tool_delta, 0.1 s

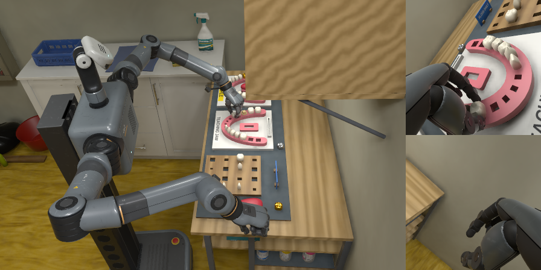R 59 940 580, 0 100 -1, 100 0 1, 13, tips 17 26 123, 25 66 125, 6 44 75, -13 40 67. L 46 1206 1416, 1 100 0, -74 1 68, 10, tips 17 -28 123, 25 -63 124, 6 -45 64, -14 -43 57. Camera 1270, -7 69 72, 100 9 0

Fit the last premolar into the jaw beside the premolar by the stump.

R501500500500500500501t500499500i500500500m500499500r500500500 L500501500500500500490t502493498i500507498m500501501r500500500
